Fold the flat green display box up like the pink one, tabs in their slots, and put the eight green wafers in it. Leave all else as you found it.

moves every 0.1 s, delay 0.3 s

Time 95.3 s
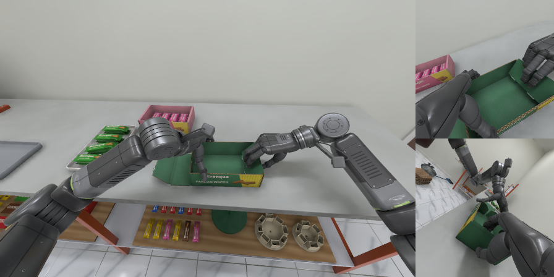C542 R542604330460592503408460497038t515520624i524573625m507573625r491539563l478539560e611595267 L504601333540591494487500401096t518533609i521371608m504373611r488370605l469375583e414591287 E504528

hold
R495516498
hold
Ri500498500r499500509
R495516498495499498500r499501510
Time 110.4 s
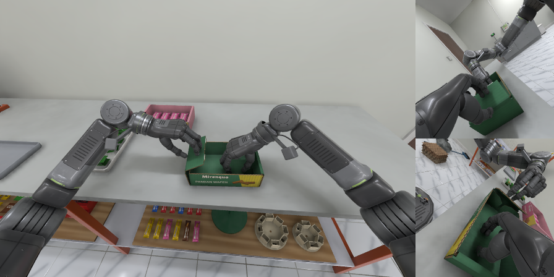C542 R527609330499600501400499499031t515524625i524570625m506570625r490540566l479539559e600587279 L490590331550586496414550507031t515476624i524430625m506430625r490460566l478461560e407594281 E504528

L497515498499501494500
L504514499499500498500
L511510499500500505500
L514505499501500512500
L512502498502500516500
L507501499502500518500
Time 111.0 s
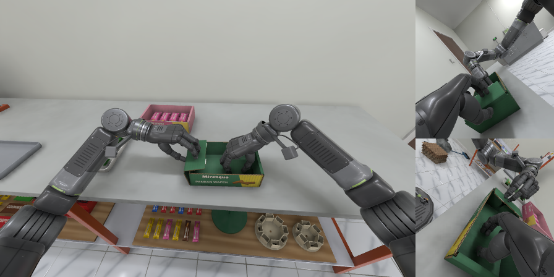C542 R527609330499600501400499499031t515523624i524570625m506570625r490540566l479539559e600587279 L489595331555583495417555507032t515476624i524430625m506429625r490460566l478461560e407598278 E504528

L505503499502500519500
L505506499502500520500
L505510499502500517500m500501501
L503511499501500512500
L498510500500500503500
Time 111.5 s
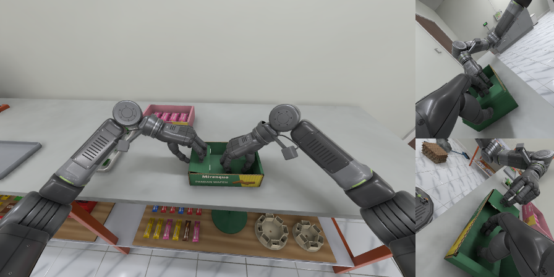C542 R527609330499600501400499499031t515524624i524570625m506570625r490540566l479539559e600587279 L493598331530595497405530508032t515477624i524430625m506430625r490460566l478461560e410589285 E504528

L495506502500500496500m500501500
L495504502500500495500
Rt497500500
Lm500501499
L499500500
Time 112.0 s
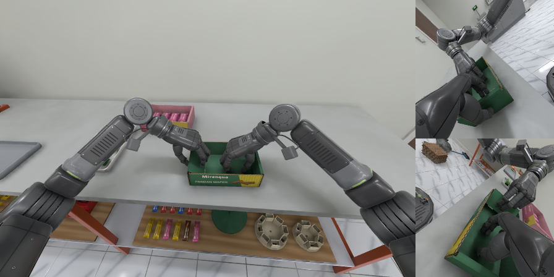C542 R527609330499600501400499499031t515524624i524570625m506570625r490540566l479539559e600587279 L492602331521598498403521509032t515477624i524430625m506430626r490460566l478461560e410589285 E504528

hold
L497500500499500496500t500503500i499498499m500498499
L494500500499499490500e491508490
L492501500499499485500i499498499m499498499e489513486
L492501500499500483500m499500500
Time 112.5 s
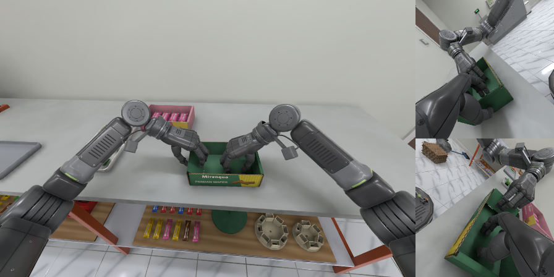C542 R527609330499600501400499499031t515524624i524570625m506570625r490540566l479539559e600587279 L492602331522598498403522509032t515477624i524429626m506429625r490460566l478461560e410589285 E504528

L495504500499500486500i500501500
L498508500499500492500
L500511500i500503500
L502514500499500502500i500504500m500503499
L503516500499500505500
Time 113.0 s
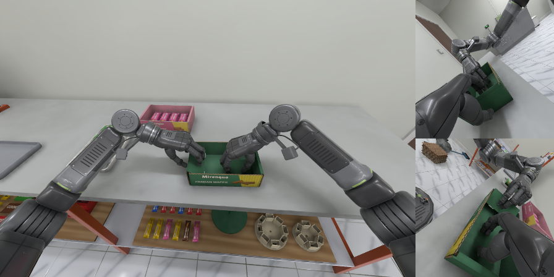C542 R527609330499600501400499499031t515524624i524570625m506570625r490540566l479539559e600587279 L490603331544590497410544508040t515479624i523424625m506425625r490460566l478461560e407596279 E504528

L505517500499500507500i500504501m501503500
L506517499498500507500i500504500m501503500r500502503
L507516499497500507500i500504500
Rt499500501 L508516499497500506500r500502505
L508516499497501505500r500502506
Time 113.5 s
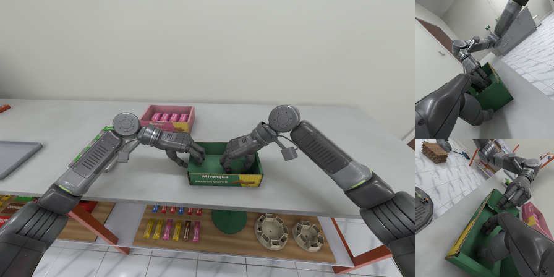C542 R527610330499600501400499499031t514524624i524570625m506570625r490540566l479539559e600587280 L491604332541591499409541509037t515479624i523426626m506427625r490458563l478461560e407596281 E504528

L507515499497501505500i500501500m500499500r500502507
Rt500501500 L507515499r500501509
L507515499496501504500r500501510
Li501500500r500499510
Rt500502500 Lr500499511
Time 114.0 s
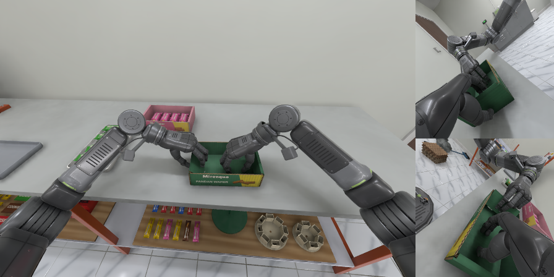C542 R527609330499600501400499499032t514522625i524570625m506570625r490540566l479539559e600587280 L493604332535594501407535508036t515479624i524429625m507428625r490461560l478461560e409594283 E504528

Li500499500r500498512
hold
Rt500502500 Lr500499510
Li500499500
Lr499499511
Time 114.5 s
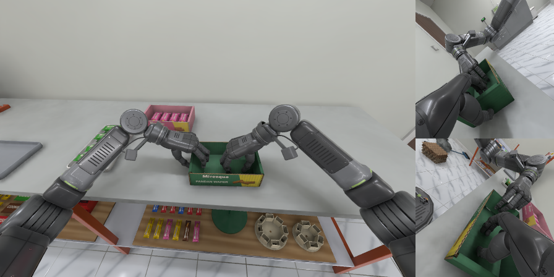C542 R527609330499600501400499499032t514523624i524570625m506570625r490540566l479539559e600587280 L493605332533594500406533508037t515480624i524428626m507428625r491461563l478461560e409594283 E504528

Rt501502500 Li500501500r499498510
L503509499497501502500t500495500i500506500m500504500r499498505
Rt501503500 L502503499497501503500r500498503
L501499499497501505500i500506500m500504500
L500496499498501507500t500501500i500506500m500504500
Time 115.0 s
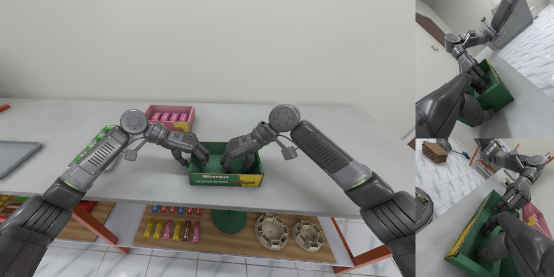C542 R527609330499600501400499498032t515523624i524570625m506570625r490540566l479539559e600587280 L493605332533594500406533508037t515480624i524428626m507428625r490462563l478461560e409594283 E504528

L501494499499501510500i500501500m500504501
L501492498500501513500m500504500
Rt499501500 L502495498501500515500m500505500
L501501498501500515500t500499500i500502500m500501500
Rt498501500 L499505499501500511500t501491499i499506499m499504499r500500499l501500499
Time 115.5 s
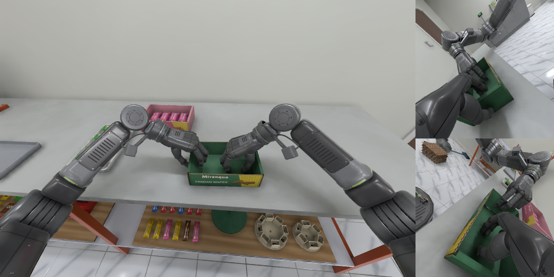C542 R527609330499600501400499498030t516525624i524570625m506570625r490540566l479539559e600587279 L492603331523597498403523508029t515478624i524434626m507434625r490460566l478461560e410589285 E504528

L497505499r500500498l501500498
Rt498500500 L496503500500500499500t501492499i499505499m500504499r500500497
L495501500500500496500t500494499i500505499m500504499l500500498
L495499501499500495500t500495499i500506499m500505499r500499498
L495498500499500496500t500494498i499506498m500505498l500499498
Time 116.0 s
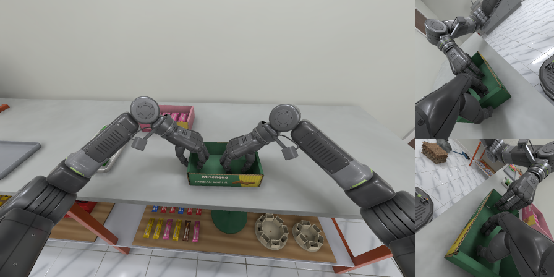C542 R527609330499600501400499498030t516525624i524570625m506570625r490540566l479539559e600587279 L491604331506600499401506508019t516472624i523437625m506438625r490460565l479461558e412586288 E504528

L496498501499500497500t500494498i499506498m500505498r500499498
L496498501500500498500t500493498i499506498m500505498
L497498501t500494499i499506499m500505499l500500499
Rt498500501 L498498500500500499500t500495499i499506498m499505498
Lt501493499i499508498m499507498r499500499
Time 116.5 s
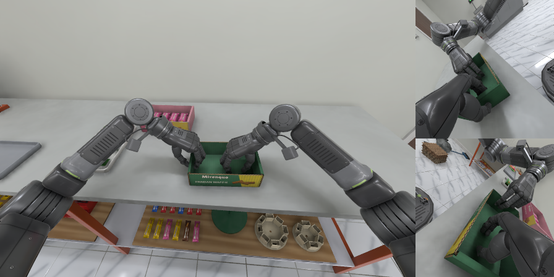C542 R527609330499600501400499499031t515524624i524570625m506570625r490540566l479539559e600587279 L490603331513599498401513508007t516464622i523441624m506442624r490459562l479460556e410587286 E504528

Lt501491497i499509497m499508497l500500499
Rt499498501 Lt501490497r500500499
Rt499497501 L500500500t501487496i498510497m500509497r500500499
Rt499496501 L500502500t501486495m500509496r500499498l500499499
L501505501t502485494i498511496m500510495r500499498l500499498
Rt499496501 L501509501m499510495r500499497
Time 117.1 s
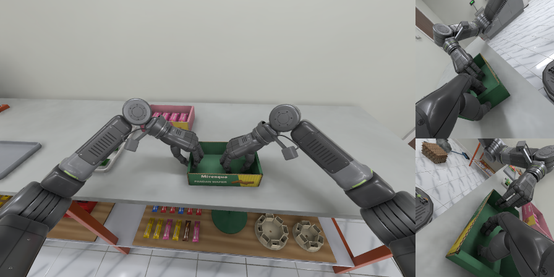C542 R527609330499600501400499499029t515526624i524570625m506570625r490540566l479539559e600587279 L489603331514599498401514508004t516463623i523443625m506444625r490459560l478460554e410587286 E504528

Rt500495501 L501511501t501487495i499510496m499509496l500499498
L500514500t500488496i499509497m499507497r500499498
L500516500t500489496
Rt501495501 L500517500t500490497i498508497l501500499
L500517500
L500518500i498507498e498504498
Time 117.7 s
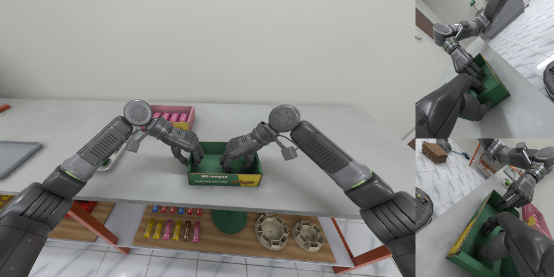C542 R527609330499600501400499498030t514525624i524570625m506570625r490540566l479539559e600587280 L490605332515599499401515508004t516463622i524444625m506445624r490457557l478458552e410588286 E504528

Rt501494501 L500518500t500490497
Rt502494501 L499518500m499505498
hold
hold
R501501501t503493501 L499512500t500487496i498508497m500506497
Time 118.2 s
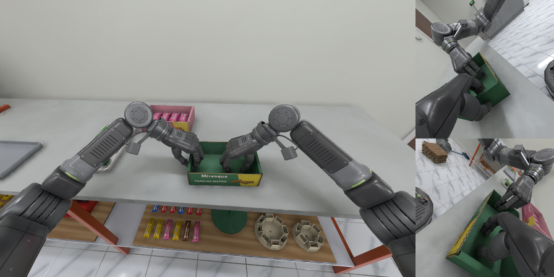C542 R527609330499600501400499498030t513525624i524570625m506570625r490540566l479539559e600587280 L490605332515599501401515509004t516465623i524445625m506446624r490456555l478458551e410588286 E504528

R500491502 L500507500t501484495i498509497m500508497
R499470502t503493501 L500503500i498509496
R499448501t501499500 L499500500
R499436499t499504499 L499500499t500485495
R503437498t499505499 L499497498t500487496i498508497m500507497
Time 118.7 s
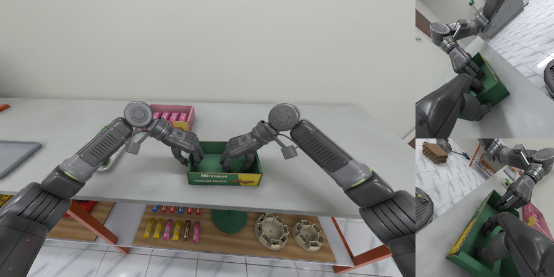C543 R526607330499600500400499498035t516519625i524570625m506570625r490540566l479539559e599585281 L490605331514599500401514509004t516465623i523445625m506446624r490457555l478458551e409587286 E504528

R516446497e504469505 L497484497499498496500t500489496
R533457497t499502500 L495470497499495492500t500490497i499507498m499506497
R545467494500502500500 L491471495500490492500t500491497i499506498m499505497r499500499
R549473490500504500500 L489482493500486495500t500492498
R550480485500508500500 L486493492500483498500t500493498
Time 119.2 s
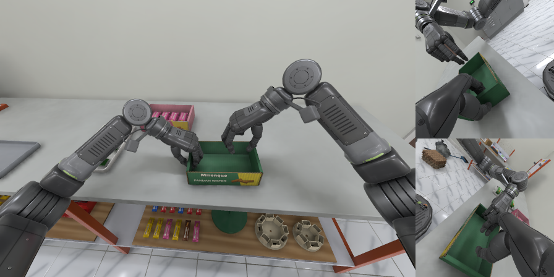C543 R530580329498600500400498498032t516523624i524570625m506570625r490540566l479539559e600571283 L489601331516599499402516507004t516464623i523444625m507445625r490457556l478458551e408586284 E504528

R551486481500511500500 L485497492500482499500i499506498
R552490478499513501500 L484499492500482500500
R552491477499513501500 L485500492500482500500
R552491477499513501500e535497462 L485500493500482500500
R552492478500513500500 L485500493500482500500
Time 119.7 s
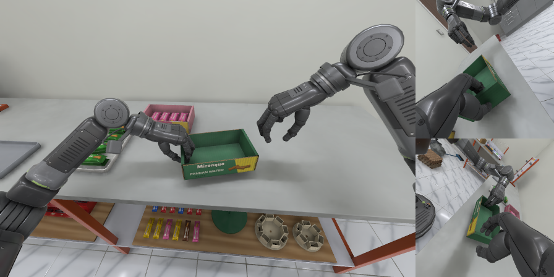C543 R553570324498600501401498510031t515524625i524570625m506570625r490540566l479539559e616568273 L483595328522597504404523483005t516465623i523444626m506445625r489457556l478458551e397586276 E504528

R552492478500513500500 L484499493500481500500
R548492479500513500500 L485500492500481500500
R532494485 L485500493500482500500
R513497493500504500500 L485500493500482500500
L484500493500482500500
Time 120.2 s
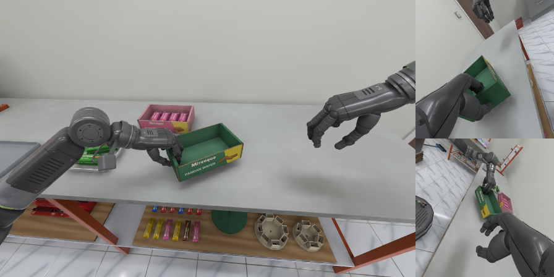C542 R578566313497600502405496531031t515524625i524570625m506570625r490540566l479539559e631567254 L475595325520598510414522454005t516465623i524444626m506445625r489457556l478458551e387584267 E504528

L485500493500482500500
L485499493500482500500
L486499493500482500500e490492488
L485499493500482500500
L485499492500482500500
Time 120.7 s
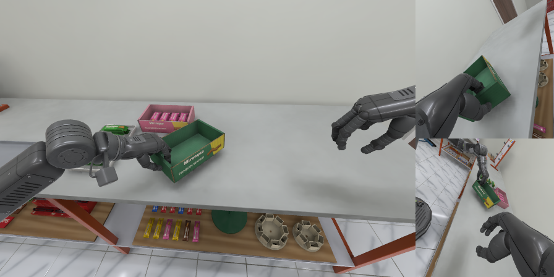C542 R584565311496600502407496537031t515524625i524570625m506570625r490540566l479539559e633567251 L468595322515598516432522430005t516465623i524444626m506445625r489457556l478458551e381581260 E504528

L485499492500482500500
L485499493500482500500
L485500493500482500500
L485500493500482500500
R500499499 L485501493500482501500
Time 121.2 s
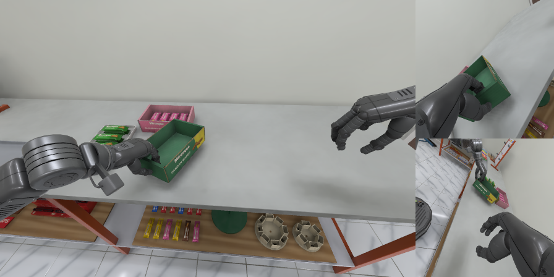C542 R584565311497600502407496537031t515524625i524570625m506570625r490540566l479539559e633567251 L461595319510598520456522413005t516465623i524444626m506445625r489457556l478458551e378579255 E504528

L486505494499482501500
L489518495496486501500
L492529496493490501500
L496527498493495501500
L498515499496498501500
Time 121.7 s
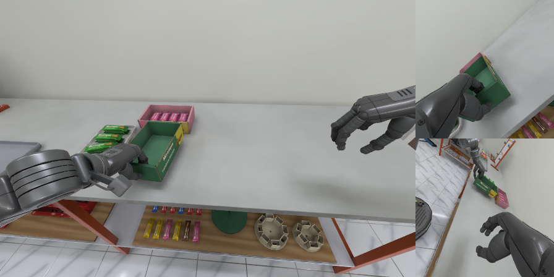C542 R584565311497600502407496537031t515524625i524570625m506570625r490540566l479539559e633567251 L454596317504598521483521404005t516465623i524444626m506445625r489457556l478458551e378579255 E504528

L500505499
Lt501492498m500506497
hold
hold
L500503499t501496499i500503499m499503499
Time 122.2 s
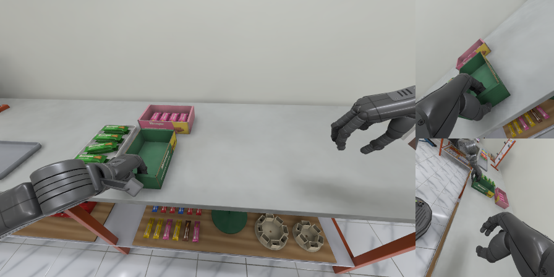C542 R584565311497600502407496537031t515524625i524570625m506570625r490540566l479539559e633567251 L452605316501599514489514402005t516465623i523445626m506445625r489457555l478458551e379582255 E504528

Lt500500499i500499500m499500500
Lt500501500m500499500
L500498499t500502500i500498500m500498500
L500479499t500502500i500498500m500497500
L499457500t500503500i500497500m500497500
L496444505t500509500i500489500m500489500r500501504l500501503
L491448512t499513501i500486500m500486500r500501503
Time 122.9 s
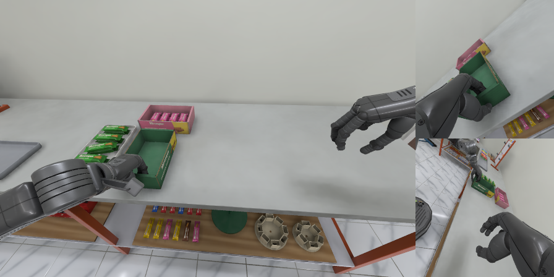C542 R584565311497600502407496537031t515524625i524570625m506570625r490540566l479539559e633567251 L452603316501599513489513401010t516468624i524443626m506443625r489457555l478458551e379582256 E504528

L481466526499501500500t499510501r500502507l501502506
L471484538498502500500t499504500r500501504l500501504
L465497546497502500500r500500504l500500503
L463499548t500499500r500500502l500500502e500496501
L465500548499501501500r500500502
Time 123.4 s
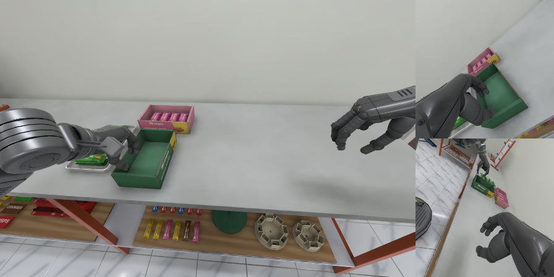C542 R584565311496600502407496537031t515524625i524570625m506570625r490540566l479539559e633567251 L446584325501599512488512401036t515480624i524428626m506428625r490459562l478460556e380576262 E504528

L465500548499501501500r500500502
L465501548498502501500r500500502l501500501
L466500547
L466500547499501501500r500501501l501500501
L465500547499501501500
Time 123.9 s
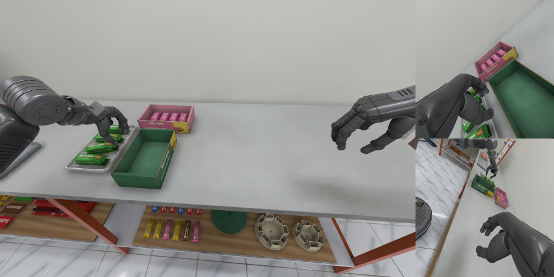C542 R584565311497600502407496537031t515524625i524570625m506570625r490540566l479539559e633567251 L429584348501600508485508401036t515479624i524428626m506428625r490459565l478460558e383575265 E504528

L465502548499502501500
L466505547499502501500
L468513545499501501500
L471520541499501501500
L479519528
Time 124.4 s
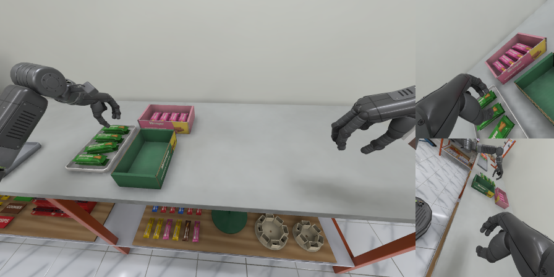C542 R584565311497600502407496537031t515524625i524570625m506570625r490540566l479539559e633567251 L412585371501600504482504402036t515479624i524428626m506428625r490460566l479460559e392572277 E504528

L489512514
L496504504
hold
hold
hold
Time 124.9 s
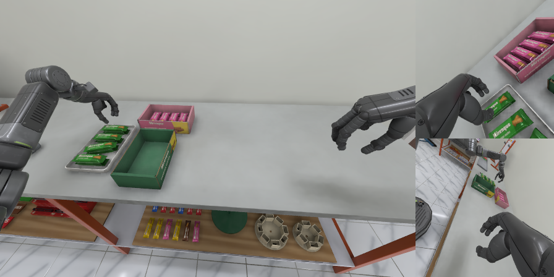C543 R584565311497600502407496537031t515524625i524570625m506570625r490540566l479539559e633567250 L403592383501600503481503402036t515479624i524428626m506428625r490460566l479460559e400569285 E504528

L500514499500496500500t500502500i500498500m500497500
L499527498500493500500
L498532498500494500500t500502500m500498500
L499523499500497500500
L500515499
